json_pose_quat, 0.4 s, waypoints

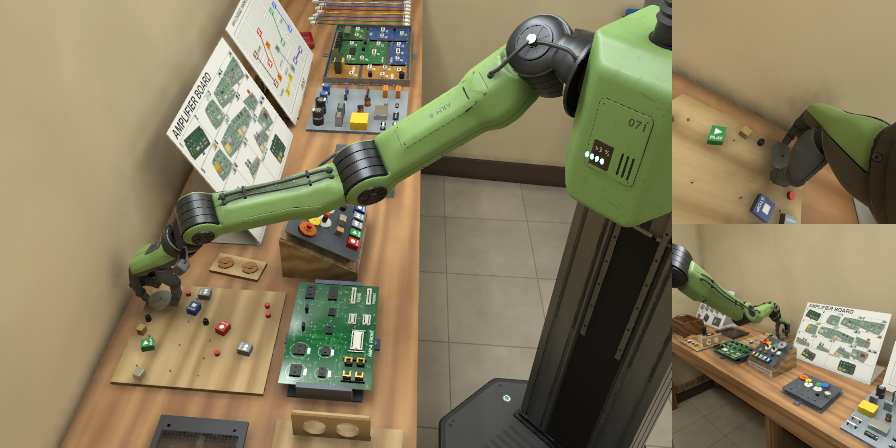R 627 -514 30, 0 0 -100, 62 -78 0, 26, tips 15 19 124, 15 76 125, 6 43 74, -10 40 66. Base. Camera 869 350 894, -46 -61 -64, -78 62 -2
{"arm": {"position": [0.627, -0.514, 0.030], "rotation": [0.002, -0.945, -0.328, 0.000], "gripper": 0.026, "thumb": [0.015, 0.019, 0.124], "index": [0.015, 0.076, 0.125], "middle": [0.006, 0.043, 0.074], "ring": [-0.010, 0.040, 0.066]}, "base": [0.000, 0.000, 0.000]}

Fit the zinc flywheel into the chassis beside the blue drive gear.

{"arm": {"position": [0.627, -0.515, 0.030], "gripper": 0.010, "thumb": [0.015, 0.026, 0.123], "index": [0.015, 0.068, 0.125], "middle": [0.006, 0.043, 0.073], "ring": [-0.010, 0.040, 0.065]}}
